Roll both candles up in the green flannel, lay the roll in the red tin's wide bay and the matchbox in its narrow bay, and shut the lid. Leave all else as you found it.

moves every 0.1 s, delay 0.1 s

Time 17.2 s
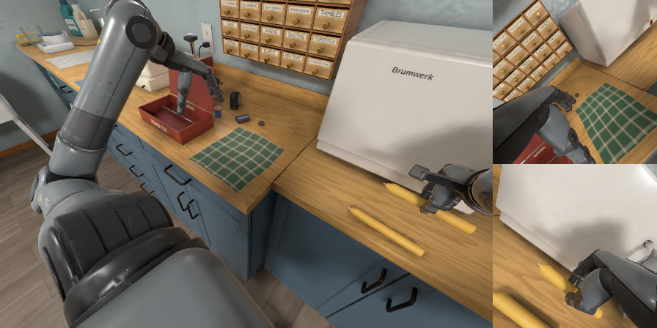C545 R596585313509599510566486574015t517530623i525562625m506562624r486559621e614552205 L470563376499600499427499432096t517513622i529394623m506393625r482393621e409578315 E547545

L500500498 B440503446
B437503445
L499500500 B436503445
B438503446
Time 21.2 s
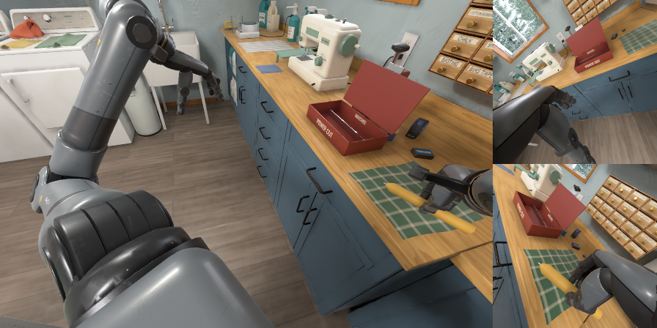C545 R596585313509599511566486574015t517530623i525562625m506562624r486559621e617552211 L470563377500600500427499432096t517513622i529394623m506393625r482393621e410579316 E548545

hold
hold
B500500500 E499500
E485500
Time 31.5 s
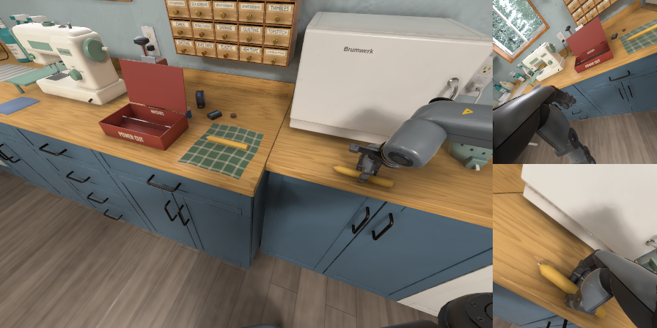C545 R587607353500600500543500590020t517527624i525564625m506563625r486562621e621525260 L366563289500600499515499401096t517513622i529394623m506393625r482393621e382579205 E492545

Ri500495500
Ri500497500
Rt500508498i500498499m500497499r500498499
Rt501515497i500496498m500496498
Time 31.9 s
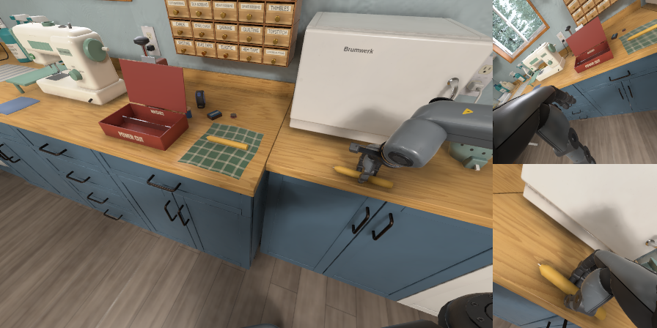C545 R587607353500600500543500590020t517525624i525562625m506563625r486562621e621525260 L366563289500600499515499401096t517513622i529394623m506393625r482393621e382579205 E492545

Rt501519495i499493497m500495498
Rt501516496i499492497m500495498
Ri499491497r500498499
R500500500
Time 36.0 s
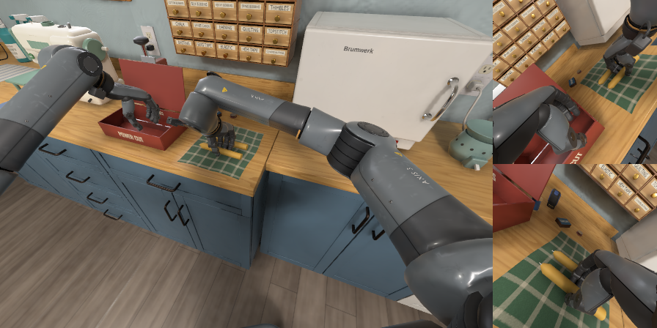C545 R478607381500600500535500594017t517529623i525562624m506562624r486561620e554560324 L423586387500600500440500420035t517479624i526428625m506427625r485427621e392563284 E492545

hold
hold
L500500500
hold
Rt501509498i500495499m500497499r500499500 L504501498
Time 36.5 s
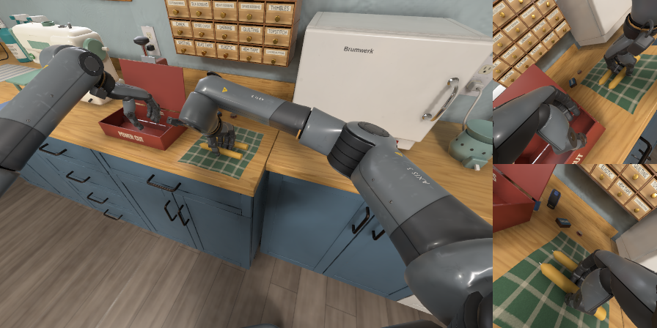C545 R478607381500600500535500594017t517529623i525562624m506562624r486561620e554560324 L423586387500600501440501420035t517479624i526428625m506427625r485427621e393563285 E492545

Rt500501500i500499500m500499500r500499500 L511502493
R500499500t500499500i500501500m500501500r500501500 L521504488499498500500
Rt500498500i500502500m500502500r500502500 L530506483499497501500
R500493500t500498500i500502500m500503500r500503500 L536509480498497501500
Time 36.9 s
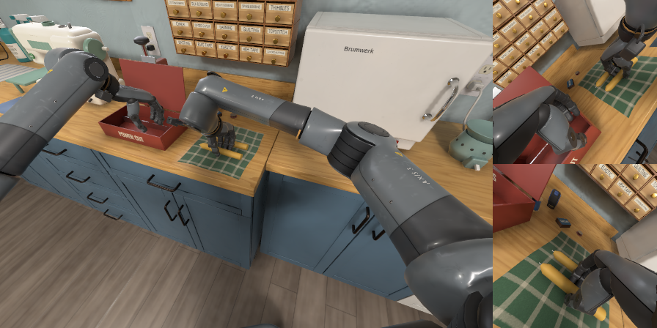C545 R478607381500600500535500594019t517527624i525563625m506562625r486561621e554560324 L427587384500600500441500419035t517479624i526428625m506427625r485427621e392565283 E492545

R501483500500499500500t500498500i500503500m500503500r500503500 L539509478498497501500
R503473495t500494500i501507500m500509500r499510500 L539511478498496501500
R507467486499498500500t500495500i501507500 L534512481499496501500
R512471475499496500500 L526516485
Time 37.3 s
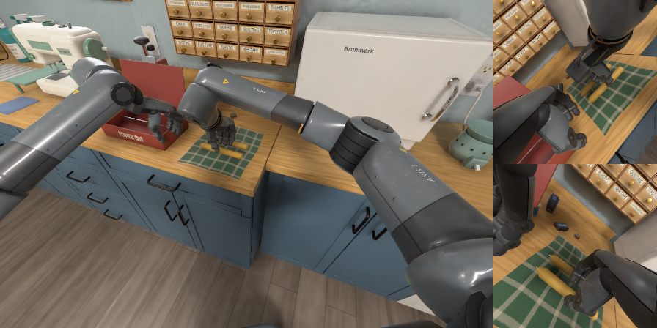C545 R479600380500600500534500594026t517524624i525567625m506566625r486565621e555557324 L444591375498600498445497416035t517479624i526428625m506427625r485427621e391569281 E492545

R519486464498494500500t500499500e532500497 L513517493
R523497457498493500500i500501500e538507494 L504515498499500500500
R524500456498493500500e536499493 L500508500
R519504464498495500500e530492493 Le498498499
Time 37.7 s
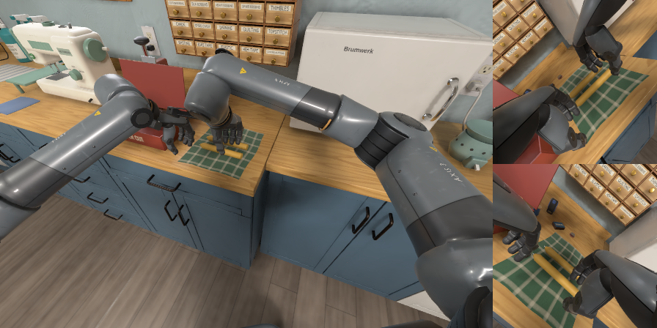C545 R486592366500600499526501596035t517521624i526572625m506573625r485572621e567555323 L451598371498600497447496415035t517479624i526428625m506427625r485427621e391572280 E492545

R511512477498497500500e517499495
R504514490e509504497
R501510497e503504499
R500503500499500500500e502501500
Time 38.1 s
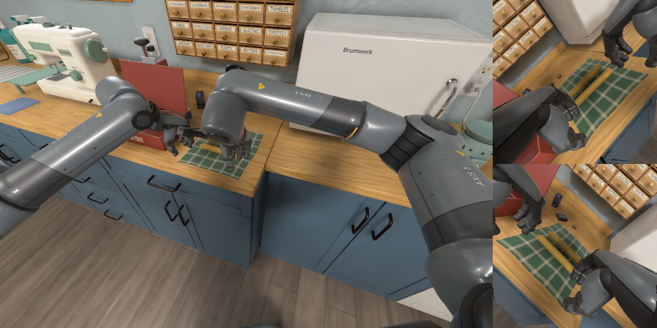C545 R492597355499600497521503598035t517521624i526572625m506573625r485572621e576555321 L450599371498600497447496415035t517479624i526428625m506427625r485427621e391572280 E492545

Re501500500
hold
hold
R500513499499498500500 L500512498499498500500
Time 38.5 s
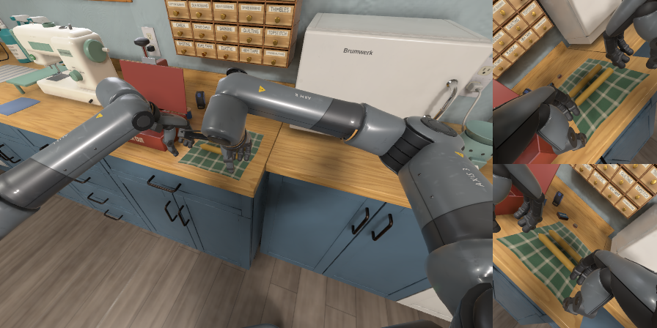C545 R492598355499600497521504598035t517521624i526572625m506573625r485572621e576556321 L450599371498600497447496415035t517479624i526428625m506427625r485427621e391572280 E492545

R499524499498497500500 L499523497499497501500
R500527500 L500527498
R500522500500499500500 L500522499500499500500
R500513499 L500513499
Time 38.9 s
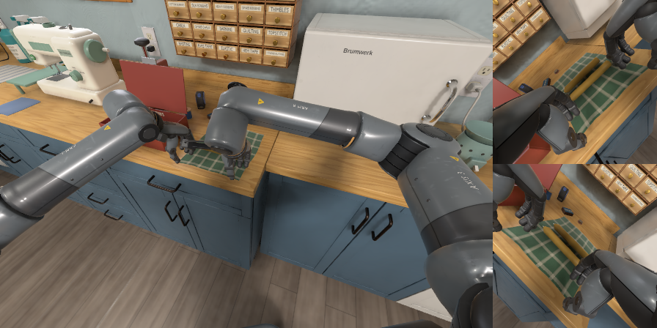C545 R492606355499600495518505598035t517521624i526572625m506573625r485572621e577559320 L450607370497600496449495414035t517479624i526428625m506427625r485427621e391575278 E492545

hold
hold
hold
L499503501
L499505501
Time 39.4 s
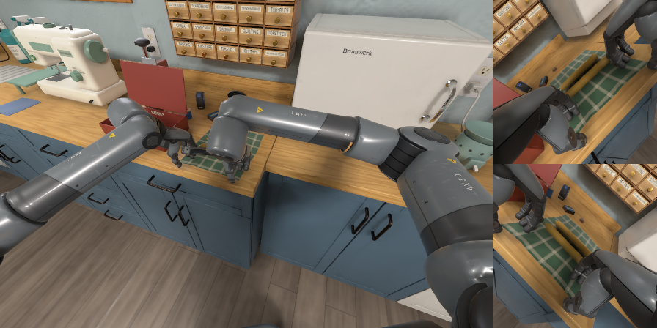C545 R492608355499600496518504598035t517521624i526572625m506572624r485572621e577560320 L450610370498600496450495414034t517479624i526428625m506428625r485427621e391576278 E492545

Lm500499500
hold
hold
R497504493 L496504492i500498501
R494504486 L493504484
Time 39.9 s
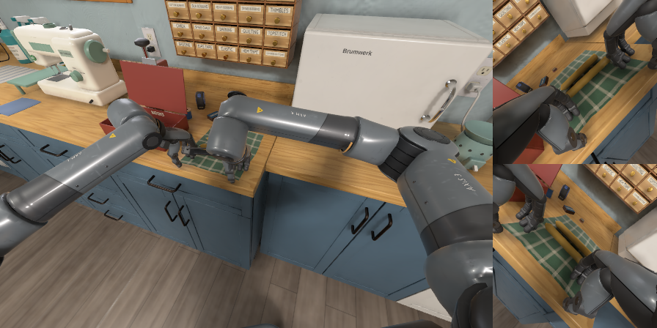C545 R491608355499600496518504598035t517521624i526573625m506573624r485572621e577560320 L450610371498600497449496414034t517479624i526429624m506428624r485427621e391577278 E492545

R492504481 L492505480
R493504480 L491505480
R494504481 L492505481i500503500
R494504484 L493505483499500500500
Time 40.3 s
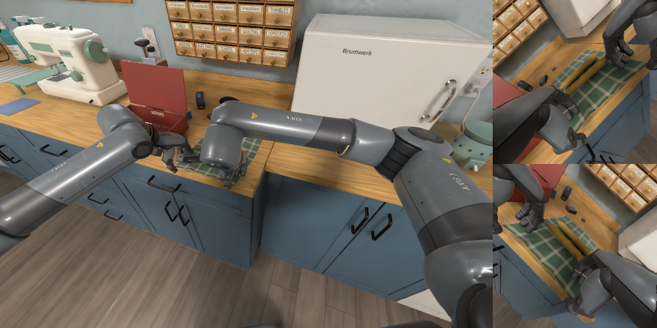C545 R489608349499600497518504598036t517521624i526573625m506573625r485572621e575560321 L448610364498600497450497414037t517479624i526424625m506427624r485427621e387577271 E492545

R495501488504500499500 L494502489503500498500i500504499
R497498492510500498500e493485504 L496499494508500495500i500504499
R499499496513500497500i500499500e492476505 L497499497512500493500i500504499
R500501498515500497500e488478504 L498501498513500492500i500501500
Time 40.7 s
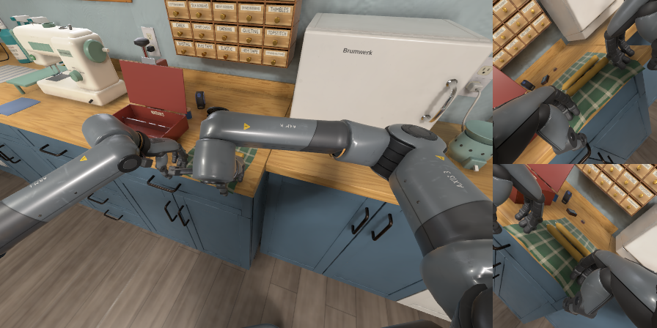C545 R487608343500600504518496598036t517521624i526572625m506573625r485572621e572558322 L446610358502600503450504414035t517479624i526428625m506427624r485427621e382577262 E492545

R500503497515500497500e486483504 L499503499514500492500i500499500
R500504498516500497500e482483505 L500504499514500492500
R500504499516500497500e478483504 L499505499514500492500
R500504499516500497500e477484503 L499505500514500492500
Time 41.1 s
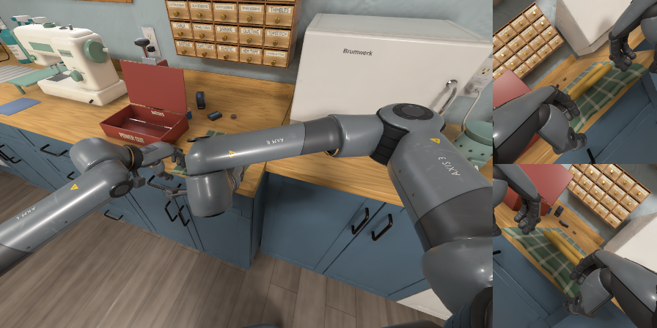C545 R487609343506595530517469594035t517521624i526572625m506573625r485572621e564547324 L446611359516595526452531418035t517479624i526428624m506427624r485427621e381584248 E492545

R501504501515500497500e476484502 L501505502514500492500
R502505504515500497500e475486501 L501505505514500492500
R503505507515500497500e475488500 L502506507514500492500
R503505508515500497500e475491499 L502506508513500492500
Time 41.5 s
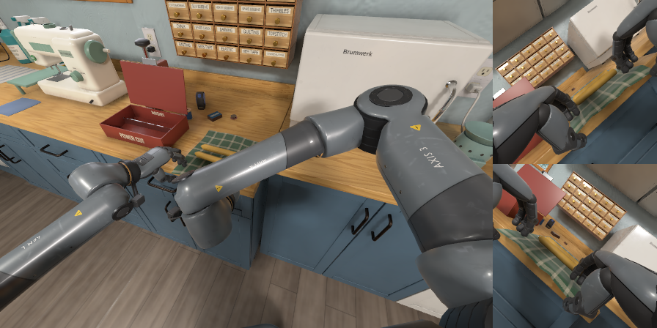C545 R488611345509587549516450585035t517521624i526572625m506573625r485572621e556543325 L446613360525587543456550425035t517479624i526428624m506427624r485427621e383590242 E492545

R502503505509500498500e484495499 L502503505508500495500
hold
hold
hold
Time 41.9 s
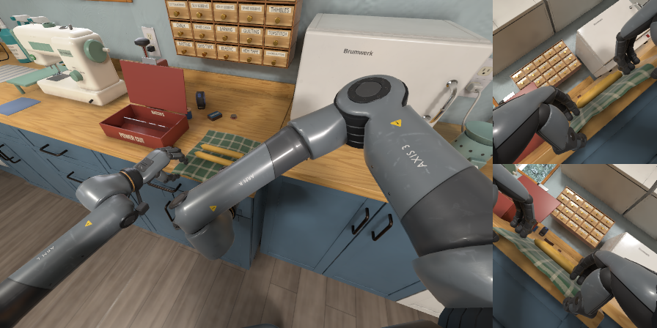C545 R489612347511579561514438577035t517521624i526572625m506573625r485572621e550540324 L447614362532578553460562432035t517479624i526428624m506427624r485427621e387596240 E492545

hold
R499499499t500503500i500497500m500497500r500498500 L499499499t500497500i500502500m500503500r500503500
R498498498t500506500i500495500m500495500r500496500e495493499 L500498498t500495500i500504500m500505500r500505500
R499496497m500495500r500496500e493489498 L500497498r500505500
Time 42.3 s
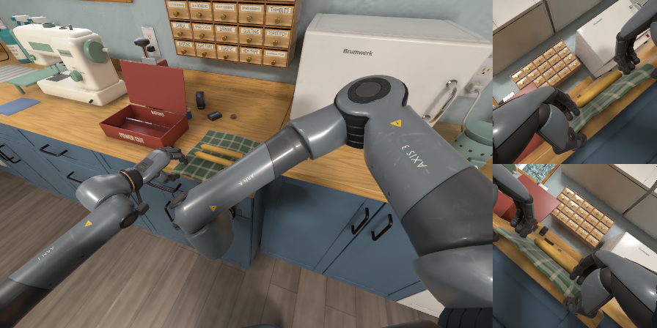C545 R489612347511579560514439578034t517521624i526572625m506572625r485572621e549540324 L447614362532578553460562432034t517479624i526428624m506427625r485428621e387596239 E492545

R499496498t500505500i500495500m500495500r500496500e494490498 L500496498t500495500i500504500m500505500r500505500
R498496498t500504500i500495500m500495500r500496500e494491498 L500496497t500496500i500504500m500505500r500505500
R498495498t500504500i500495500m500495500r500496500e494490498 L500496497t500496500i500504500m500505500r500505500
R499495498t500505500i500495500m500495500r500496500e495490498 L499496498t500496500i500504500m500505500r500505500
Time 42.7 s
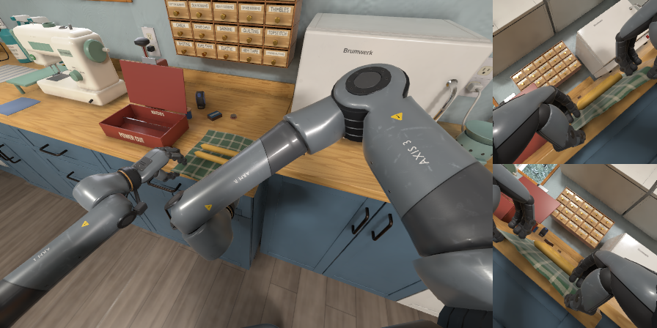C545 R488610346511579560514439578022t517528624i525565625m506566625r486567621e546536323 L447612361531579553460562432023t517473624i525433624m506434625r486434621e386595239 E492545

R500496498t500505500i500495500m500495500r500496500e493491497 L499496498t500496500i500504500m500505500r500505500
R500497499t500505500i500495500m500495500r500496500e494491497 L500497498t500496500i500504500m500505500r500505500
Rt500505500i499495500m500495500r500496500e494492497 L501498499t500495500i500504500m500505500r500505500
R499498500t500505500i499495500m500495500r500496500 L501498499t500495500i500504500m500505500r500505500
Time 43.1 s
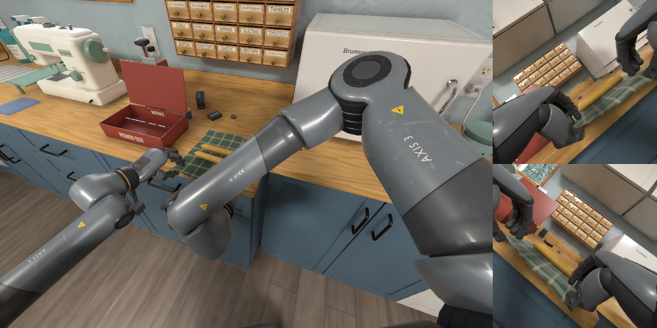C545 R488608346511579560514438578010t517533624i525559625m506560625r486562621e544531322 L447610360531578553460562432013t517468624i525438625m506440625r486440621e386595238 E492545

Rt500505500i499494500m500494500r500496500e496493498 Lt500495500i500504500m500505500r500505500
R500499500t500505500i499494500m500494500r500496500e494491497 L500499500t500495500i500505500m500505500r500506500
R501498501499500500500t500505500i499494500m500494500r500496500e495489496 L500497502499500501500t499495500i500505500m500505500r501506500
R503492505492499501500t500505500i499494499m500494500r500496500e511480495 L502492506493501504500t499495500i500505500m500505500r501506500
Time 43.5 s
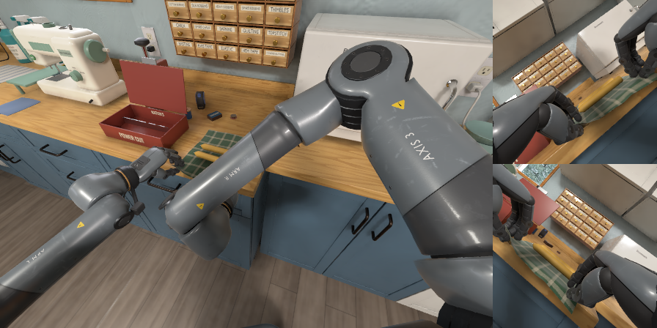C545 R488608346511579560514439578000t517539624i524553625m506553625r486558621e542528321 L447610360532579553460562432002t517463624i524442625m506446625r487446621e385595238 E492545

R505487510485498502500t500506500r500495500 L504487510487502508500t500495500i500505500m500505500
R506484511482498503500t500505499m500498499r501493500 L505484512485502510500t500494500i499505500
R506485511483498503500t501511496i499493497m500497498r501494500 L504485510485502509500t500493499i499506499m500504499
R503491506490499502500t500502498i500500499m500502499r500499500 L502490505491501505500t501493498i500504499e496477522
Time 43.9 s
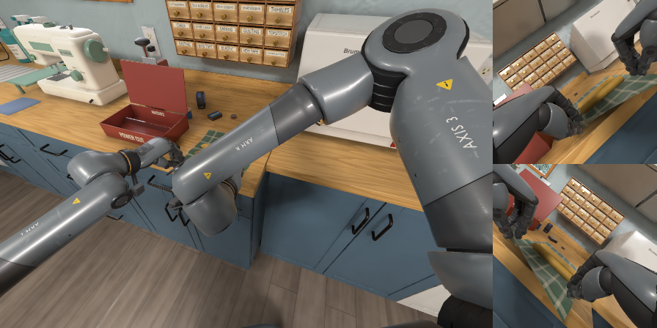C545 R489603348508589545514454588000t517540625i524551625m506549626r487552621e552520319 L448606364524589540453546425000t516461625i524446626m506449626r487452621e382585249 E492545

R500496502t500502499r500502500 L500496501497501502500t501486495i499508497m500506497e498489508
L498499500t502480493i499511496m500508496
R499500500500500500500t501505498i500497499m500500499 Lt502478492i499512495
hold
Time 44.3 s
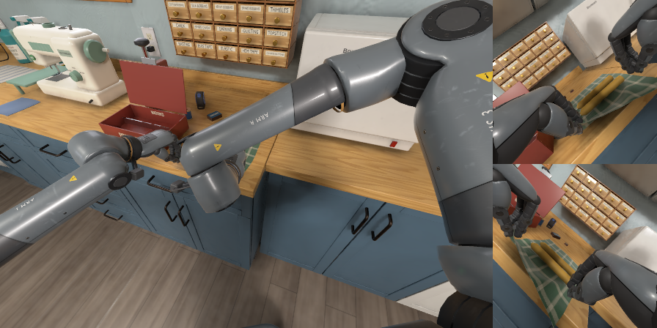C545 R490601350506593537513462592000t516541624i524553625m506551625r487551621e558518318 L448603365520593532450538422000t516460625i524448625m506450626r487452621e381579255 E492545

R501500500
Rt501505499m500499500
hold
hold
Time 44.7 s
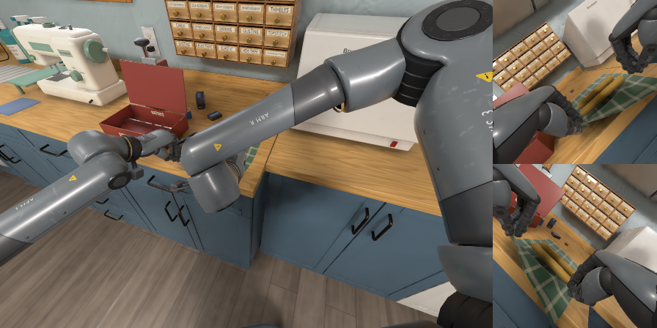C545 R490601350506593537513463592000t517541623i524552625m506551624r487551621e558518318 L448603365520593532450538422000t516459625i524448625m506450626r487452621e380579255 E492545

Rt500504499
Rt500503499i500497499
hold
hold
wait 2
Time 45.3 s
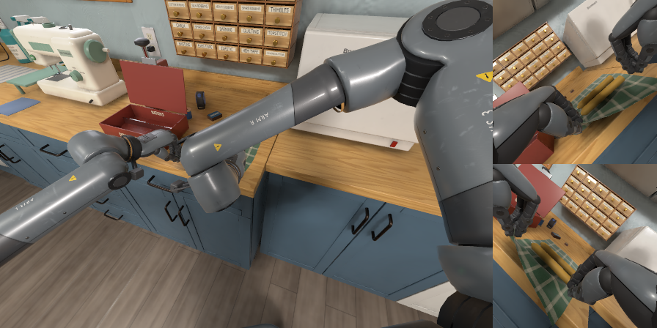C545 R490601350506593537513462592000t516542624i524553625m506551625r487551621e558518318 L448603365520593532450538422000t516459625i524448625m506450626r487452621e381579255 E492545

Rt501504499
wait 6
Rt500503499
hold
hold
hold
hold
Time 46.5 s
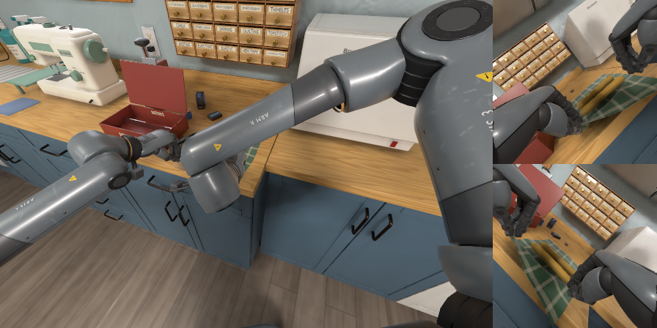C545 R490601350506593537513462592000t516541624i524553625m506551625r487551621e558518318 L448603365520593532450538422000t516459625i524448625m506450626r487452621e381579255 E492545

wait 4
Rt501504499
hold
hold
Rt500503499
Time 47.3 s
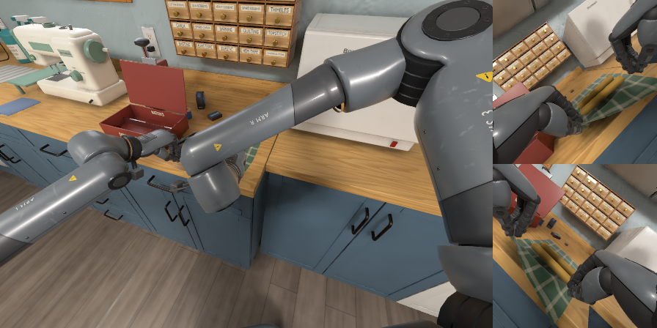C545 R490601350506593537513462592000t516542624i524553625m506551625r487551621e558518318 L448603365520593532450538422000t516459625i524448625m506450626r487452621e381579255 E492545

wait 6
Rt501504499
hold
hold
hold
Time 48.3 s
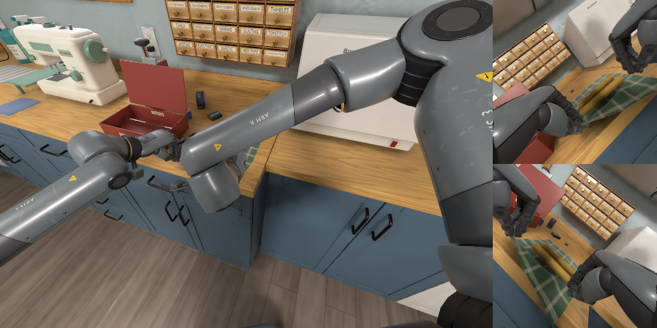C545 R490601350506593537513462592000t516542624i524553625m506551625r487551621e558518318 L448603365520593532450538422000t516459625i524448625m506450626r487452621e381579255 E492545

Rt500503499
hold
hold
hold
hold
hold
hold
Rt501504499
hold
hold
hold
Rt500503499
hold
hold
hold
hold
hold
hold
hold
Rt501504499
hold
hold
hold
Rt500503499
hold
hold
hold
hold
hold
Rt501503499
hold
Rt501504499
hold
hold
Rt500503499
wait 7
Rt501504499
hold
hold
hold
Rt500503499
R499500498501500500500t500500499i500501500m500502500r500503500 L500502499
R497501495503500500500t500489500i501511501m500513501r499513501 L499504497502499499500
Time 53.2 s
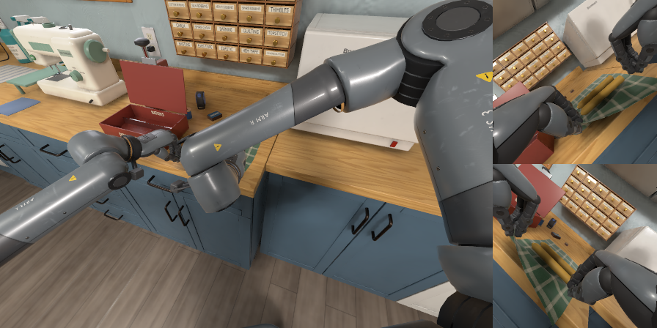C545 R490601350506593537514462592000t516541624i524552625m506551625r487552621e558518318 L448603365520593532450538422000t516459625i524448625m506450626r487452621e381579255 E492545

R495502492506501499500t500477501i502520501m500523501r498523501 L499506496503499498500
R494503491507501499500t501475500i502523500m500525500r498519500 L498506496503499498500
R494503490507501499500i502518499r499511499 L498506496504500498500
R494503490507502499500t500491499r499509499 L498507496504500498500
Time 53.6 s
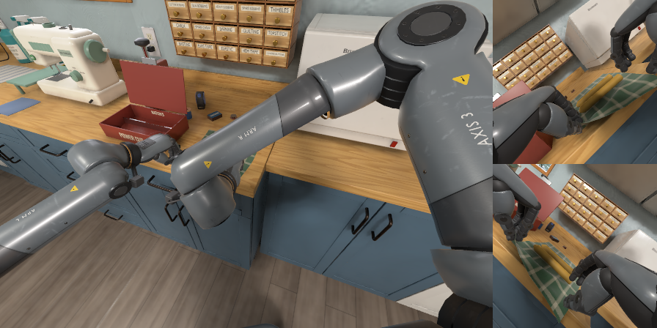C545 R488602347507589545514455588037t517520624i526573626m506574625r485572622e552519319 L448606364522591536452542423000t516459625i524448625m506450626r487452621e381582252 E492545

R494504491508501499500 L499507496503499498500
R495506492508501498500i500501500e474504498 L499507496503499498500
R496508493507501498500e475502497 L499506496503500498500
R497510495506501499500e476503496 L498506496503500498500
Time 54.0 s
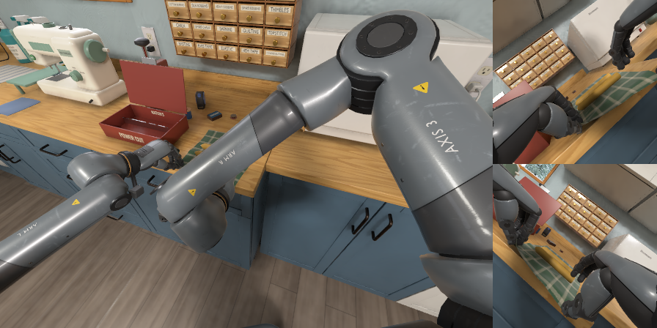C545 R485604343510583555514444582048t517515623i526579625m506579625r485579621e542521319 L447609362525588541454547425000t516459625i524448625m506450626r487452621e381585247 E492545

R499511497506500499500e478504496 L499504498
R500510499505500499500e481503496 L500502499501500499500
R500510500504500499500e483503496
R500510499504500499500e483505496
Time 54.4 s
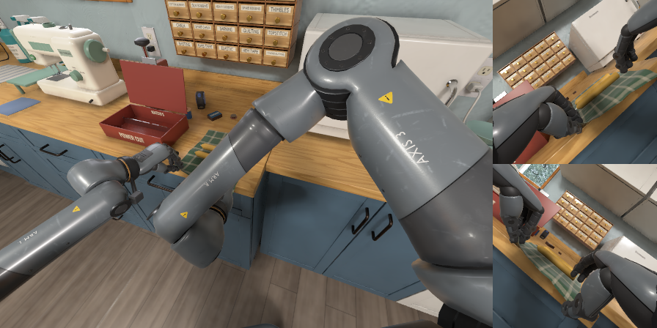C545 R485609342512578562514437577048t517514623i526579625m506579625r485579621e531523317 L447610361527586543455550426000t515459625i524448625m506450626r487452621e381587244 E492545

R500509499504500499500e484505496
R501508500503500500500e486503495
R501506500502500500500e490502496
hold
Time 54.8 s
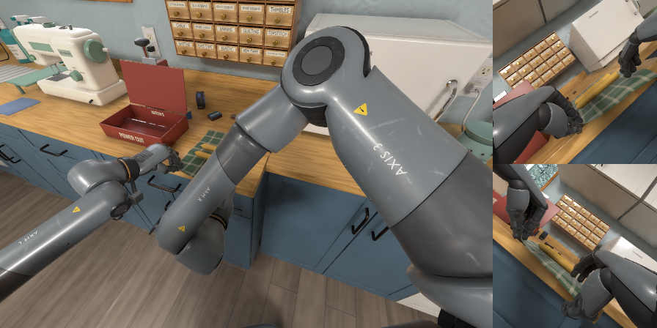C545 R485612343512575565513434573048t517514623i526579625m506579625r485579621e526524315 L447610361527586543455550426000t515459625i524448625m506450626r487452621e382587244 E492545

hold
hold
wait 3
R502500507e497495497
R504500514e496490494
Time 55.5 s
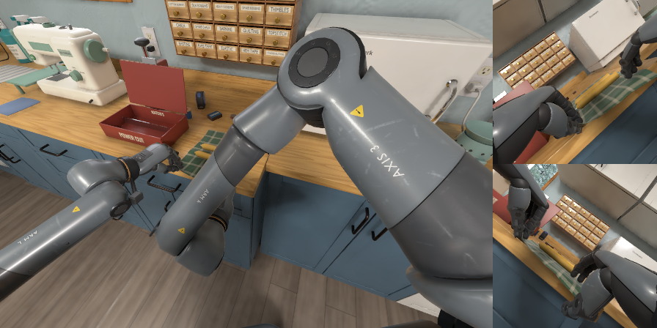C545 R485613343512575565513433573048t517514623i526579625m506579625r485579621e525525315 L447610361527586543455550426000t515459625i524448625m506450626r487452621e381587244 E492545

R505500516e499492496
R505500514
R503499508
hold
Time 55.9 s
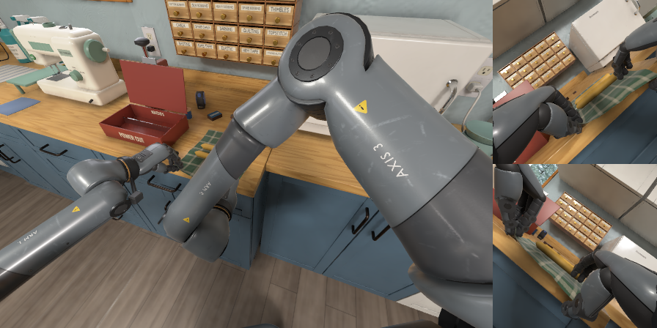C545 R487613349512574566513433573048t517514623i526579625m506579625r485579621e524521313 L447610361527586543455550426000t515459625i524448625m506450626r487452621e381587244 E492545

R500500500
hold
Rt500504500i500497500m500497500r500497500
R500499499t500506500i500495500m500495500r500495500
R500499498i500495500m500495500
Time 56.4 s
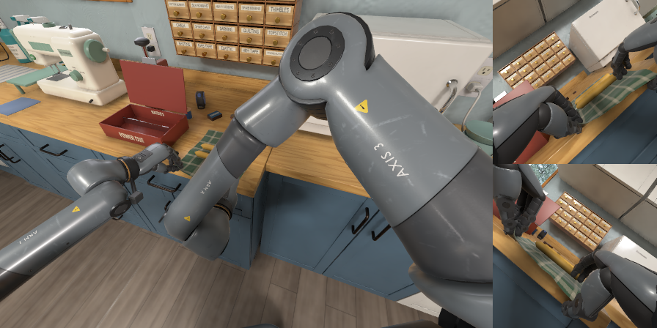C545 R487613349512574566513433573047t517515623i526579625m506579625r485579621e525521313 L447610361527586543455550426000t515459625i524448625m506450626r487452621e381587244 E492545

R500498497t500504500i499494500m500495500r500495500
R499497497t500504500i499494500m500495500r500495500
R499496498i499494500m500495500r500495500
R500496498t500504500i499494500m500495500r500495500
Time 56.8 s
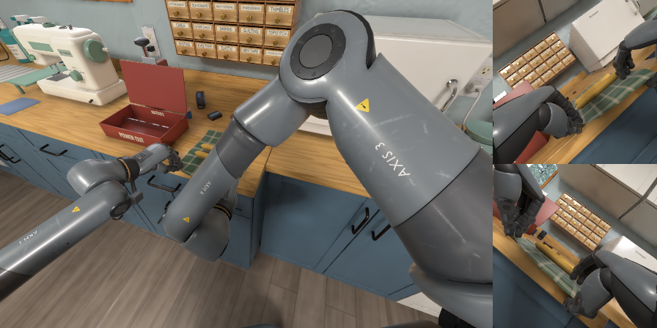C545 R487612348512575566513433573033t517521624i526570625m506571625r485572621e525520313 L447610361527586543455550426000t515459625i524448625m506450626r487452621e381587244 E492545

R500496497t500504500i499494500m500495500r500495500
R499496497t500504500i499494500m500494500r500495500
R499496498t500504500i499494500m500494500r500495500
R500496498t500504500i499494500m500494500r500495500
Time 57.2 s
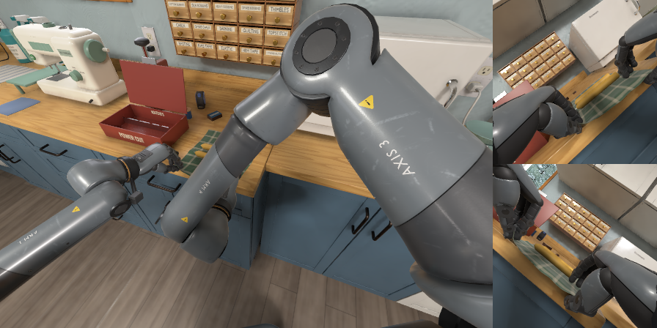C545 R486610347512574566513433573022t517526624i525563625m506565625r486566621e525519313 L447610361527586543455550426000t515459625i524448625m506450626r487452621e381587244 E492545

R500496497t500504500i499494500m500494500r500495500
R500497498t500505500i499493500m500494500r500495500
R500497499t500505500i499493500m500494500r500495500
R500497499t500505500i499493500m500494500r500495500
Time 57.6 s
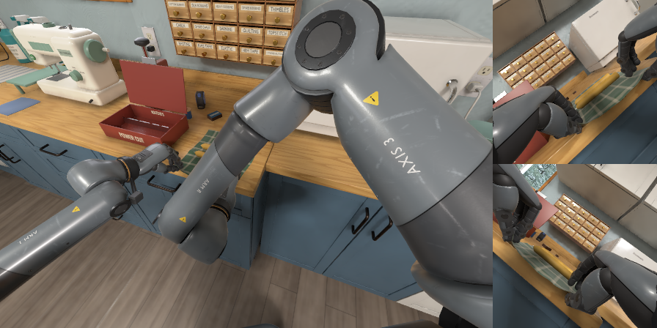C545 R486609346512575566513433573012t517530624i524557625m506558625r486561621e525518312 L447610361527586543455550426000t515459625i524448625m506450626r487452621e381587244 E492545

Rt500505500i499493499m500494500r500495500
R501499500t500505500i499494498m500494499r500495500
R501499500t500505500m500494500r500495500
R501498501499500500500t500506500r500495500 L500499500
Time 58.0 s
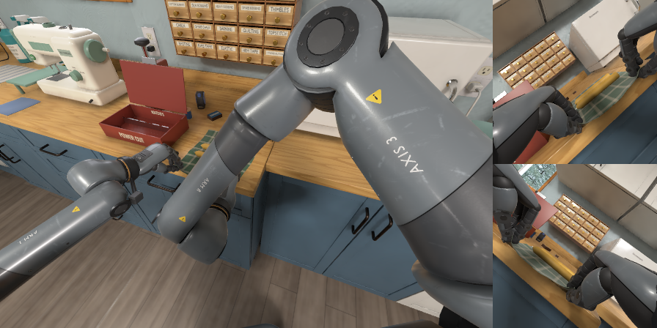C545 R486608346512575566513433573000t517535624i524549625m506551625r487555621e525517312 L447610361527586543455550426000t515459625i524448625m506450626r487452621e381587244 E492545

R502494504494499501500t500507500m500497500r500495500 L501495503498500502500
R502491507488499502500r500495500 L502491505496500503500
R503489508485499502500t501509497i500496499m500496498 L504488507494501504500
R504489508484498503500t502516494i499491497m500495497 L504487507494501504500
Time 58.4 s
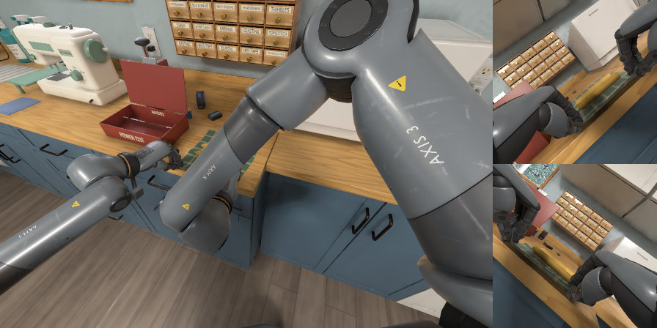C545 R487606348511580559513440579000t516537625i524551625m506549626r487549621e532513313 L447608362525588540454547425000t515459625i524448625m506450626r487452621e381585247 E492545

R503489508485498503500t502520492i499488495m500493496 L503488507495501503500
R502490507486499502500 L502491505496501503500
R501494504491499501500 L501495502497500502500
R501498501 L500498501
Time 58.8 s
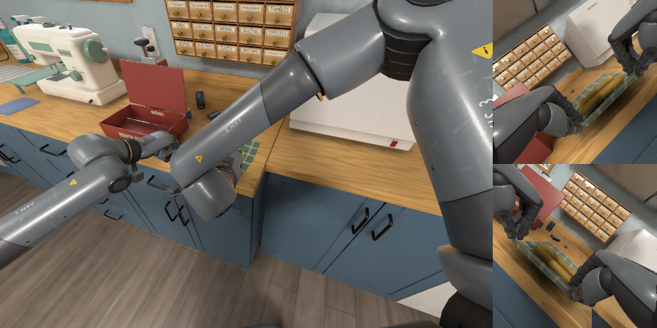C545 R488601350507592539513460591000t516538624i524550625m506548625r487547621e546507312 L448603365521592533451539422000t515459624i524448625m506450626r487452621e380579254 E492545

hold
hold
hold
hold
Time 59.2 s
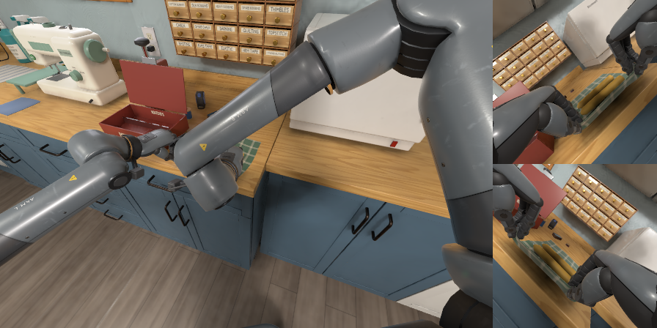C545 R488601350506593537513463592000t516539624i524550625m506548625r487547621e548507312 L448603365520593532451537421000t515459624i524448625m506449626r487452621e381579255 E492545

hold
R504496511495500501500 L504496511496501502500
R508493523490499501500t503522492i499487495 L509493523492502505500t504477491i499513495m500509495
R513494533488498502500t503522491m500493496 L513493532491502507500t504476491
R516498537489498502500 L515496536491501507500
